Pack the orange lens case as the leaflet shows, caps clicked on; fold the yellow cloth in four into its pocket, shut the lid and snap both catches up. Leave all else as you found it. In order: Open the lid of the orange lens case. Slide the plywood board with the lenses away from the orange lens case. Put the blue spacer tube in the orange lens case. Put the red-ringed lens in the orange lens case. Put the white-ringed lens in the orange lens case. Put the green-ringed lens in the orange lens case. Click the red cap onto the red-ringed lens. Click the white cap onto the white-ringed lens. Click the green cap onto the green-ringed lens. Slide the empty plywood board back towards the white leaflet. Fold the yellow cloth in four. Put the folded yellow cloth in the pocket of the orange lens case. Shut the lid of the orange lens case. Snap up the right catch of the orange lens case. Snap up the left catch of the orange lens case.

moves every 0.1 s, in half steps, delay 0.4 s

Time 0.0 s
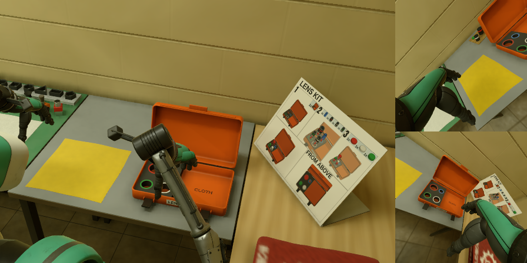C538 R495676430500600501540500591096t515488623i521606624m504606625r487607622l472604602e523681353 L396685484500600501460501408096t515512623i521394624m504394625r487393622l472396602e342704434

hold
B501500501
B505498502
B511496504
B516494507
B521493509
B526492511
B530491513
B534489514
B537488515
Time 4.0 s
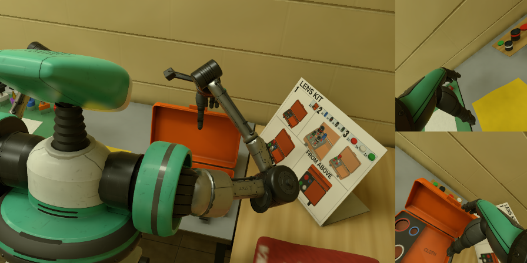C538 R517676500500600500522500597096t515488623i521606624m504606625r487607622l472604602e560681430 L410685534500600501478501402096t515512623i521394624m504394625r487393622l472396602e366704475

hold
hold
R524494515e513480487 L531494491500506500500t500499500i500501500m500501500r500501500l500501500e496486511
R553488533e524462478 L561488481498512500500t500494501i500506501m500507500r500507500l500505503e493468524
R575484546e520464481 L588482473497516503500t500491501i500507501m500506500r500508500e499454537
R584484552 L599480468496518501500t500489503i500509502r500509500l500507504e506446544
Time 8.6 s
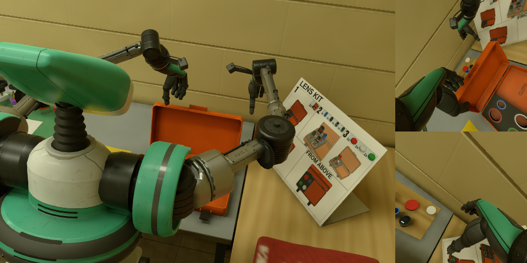C538 R563697552500600500518500598096t515491624i521602625m504602625r488603622l472602603e557655444 L496672517494600493439490421043t515482624i521424625m504424625r488423622l473422609e403656497

L519552512t500495501i500506501m500508500r500507500l500507500e500488498
L499532496505500495500t499493500i500511500m500512500e477484508
L492506475508500492500t500498500i500501500m500501500l500503500e470478511
L487490456514498489500t501491498i500504499m500502499r500505500l500504500e456478513
L483488438519500485500t500498500i500501500m500504500r500505500l500505500
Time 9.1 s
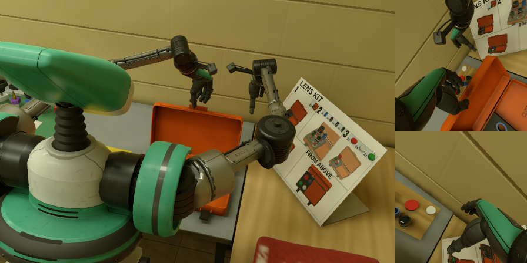C538 R563697552500600500518500598096t515491624i521602625m504602625r488603622l472602603e557654444 L514680522494600493438490422033t515476624i521428625m504427625r488429622l472427609e420649491

L478490425524500480500t500498500i500501500m500504500r500505500l500505500
L477496419527500477500t499500501i500499500m500504500r500502500l500502500
L476504415529500477500t500499500i500503500m500499500r500502500l500502500
L478510415529500477500t500497499i500505499m500499500r500501500e479498505
L478518417528500479500t500499499i500504499m500498500r500499500l500499500e492498502
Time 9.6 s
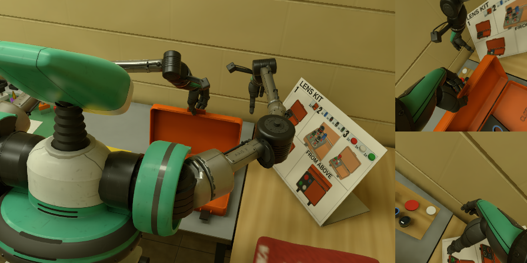C538 R563697552500600500518500598096t515491624i521602625m504602625r488603622l472602603e557654444 L511681511506600508439510422019t515468624i521433626m504437625r488438622l472436609e408644495

L480522427528500479500t500503500i500500499m500498500r500496500l500496500e502502501
L493522446526500479500t500512501i500492500m500492500r500490500l500490500
L504522464523500482500t500507501i500496501m500497500r500494500l500494500
L508516473519500485500t500509501i500493501m500493500r500491500l500491500
L504516472516500488500t500504500i500498500m500498500r500497500l500497500
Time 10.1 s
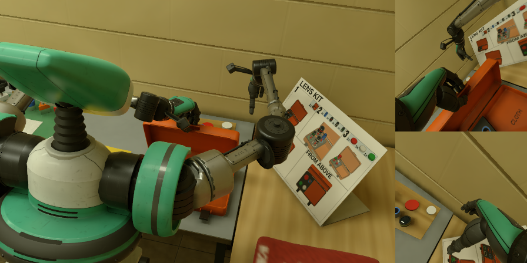C538 R563696552500600500518500598096t515491624i521602625m504602625r488603622l472602603e557654444 L506683491526590534444543429016t515467623i521436625m504435625r488438622l472436609e403644496

L501518469512500491500t500508500i500493500m500493500r500492500l500492500
L500524465509500494500t500501500i500499500m500499500r500499500l500499500
L499534463507500494500t500505500i500494500m500495500r500494500l501494500e535514490
L499548463t500501500i500498500m500498500r500498500l501498500e529536493
L495560462t500507500i500492500m500492500r500493500l500493500e521568495
